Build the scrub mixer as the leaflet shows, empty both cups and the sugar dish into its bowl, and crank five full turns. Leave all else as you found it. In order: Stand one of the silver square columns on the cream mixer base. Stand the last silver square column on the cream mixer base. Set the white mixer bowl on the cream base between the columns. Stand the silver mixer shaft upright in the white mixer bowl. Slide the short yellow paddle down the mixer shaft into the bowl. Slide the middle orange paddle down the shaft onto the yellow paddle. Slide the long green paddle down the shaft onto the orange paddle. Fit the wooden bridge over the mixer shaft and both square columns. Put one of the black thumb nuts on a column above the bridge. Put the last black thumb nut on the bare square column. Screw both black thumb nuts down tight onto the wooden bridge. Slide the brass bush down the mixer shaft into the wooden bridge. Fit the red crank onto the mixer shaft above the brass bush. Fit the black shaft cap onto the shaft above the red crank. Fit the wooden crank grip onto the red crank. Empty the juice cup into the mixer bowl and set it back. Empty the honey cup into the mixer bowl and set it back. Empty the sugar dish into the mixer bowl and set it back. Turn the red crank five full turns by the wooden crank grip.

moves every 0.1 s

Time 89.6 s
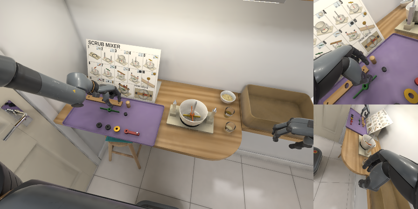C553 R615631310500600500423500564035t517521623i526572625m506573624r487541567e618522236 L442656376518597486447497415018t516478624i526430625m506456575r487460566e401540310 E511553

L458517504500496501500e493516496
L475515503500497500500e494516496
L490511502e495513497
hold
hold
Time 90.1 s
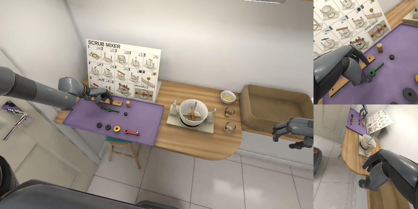C553 R615631310500600500423500564035t517521623i526572625m506573624r487541567e619522236 L433662377518597486450497413018t516478624i526430625m506456575r487460566e399547308 E511553

hold
hold
L500508500
L501516500501500500500
L501519500
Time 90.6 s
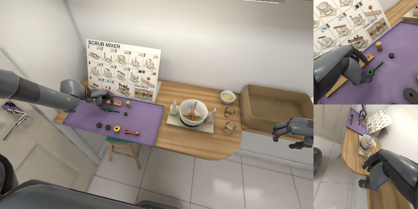C553 R615631310500600500423500564035t517521623i526572625m506573624r487541567e619522236 L433666377518597487450497413018t516478624i526430625m506456575r487460566e399550308 E511553

L501517501
L501513501
L500509500
hold
hold
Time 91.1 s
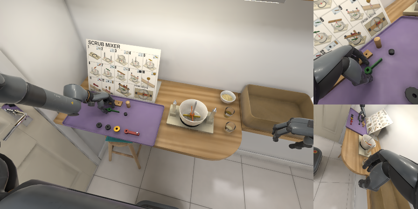C553 R615631310500600500423500564035t517521623i526572625m506573624r487541567e618522236 L433671378518597487450498413018t516478624i526430625m506456575r487460566e400556309 E511553

hold
Lt501496500i500503500
Lt501493500i500506500
hold
Lt500495500i499506500
Lt500495500i500506500
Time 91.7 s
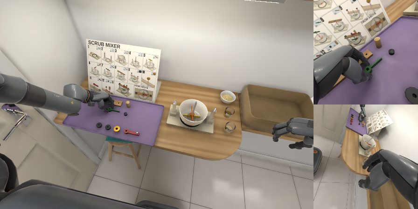C553 R615631310500600500423500564035t517521623i526572625m506573624r487541567e618522236 L433671378518598487451498413009t517471624i525435625m506456575r487460566e400556309 E511553

Lt500499499i500502499
Lt501494498i500505498m500500499
Lt501489496i499510496m500500497r500500497
Lt501486496i499513496
Lm500500497r500500497
